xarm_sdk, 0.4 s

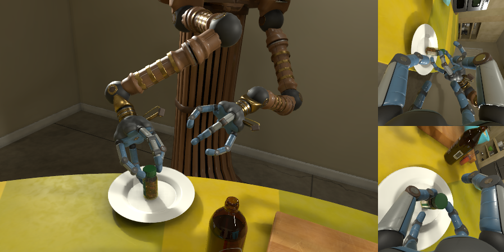R 720 -573 107, 79 19 -59, 24 -97 0, 33, tips 0 -26 179, 79 0 179, -1 26 180, -80 0 179. L 665 -386 162, 28 -90 -33, 74 -2 67, 85, tips 0 53 179, 52 0 179, 0 -52 179, -52 0 179. Camera 1403 -746 614, -82 35 -45, 36 93 7
right.set_servo_cartesian([719.6, -573.3, 106.6, 179.8, -54.0, 13.7])
right.set_gripper_position(143)
right.move_thumb(0.0, -26.4, 179.2)
right.move_index(79.2, 0.0, 179.1)
right.move_middle(-1.1, 26.0, 179.7)
right.move_ring(-79.9, -0.1, 179.0)
left.set_servo_cartesian([665.0, -386.0, 162.5, 116.3, 41.8, 35.3])
left.set_gripper_position(371)
left.move_thumb(0.0, 52.7, 178.8)
left.move_index(52.3, 0.0, 179.0)
left.move_middle(0.0, -52.3, 179.0)
left.move_ring(-52.2, 0.0, 179.0)

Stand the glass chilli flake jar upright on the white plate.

right.set_servo_cartesian([719.1, -573.1, 105.6, 179.8, -53.8, 13.7])
right.move_thumb(0.0, -38.4, 179.2)
right.move_index(79.5, 0.0, 179.1)
right.move_middle(-1.0, 35.0, 178.7)
right.move_ring(-80.6, -0.1, 178.9)
left.set_servo_cartesian([665.4, -386.0, 162.3, 116.1, 41.9, 35.3])
left.set_gripper_position(373)
left.move_thumb(0.0, 53.1, 178.9)
left.move_index(52.6, 0.0, 179.1)
left.move_middle(0.0, -52.6, 179.1)
left.move_ring(-52.6, 0.0, 179.1)
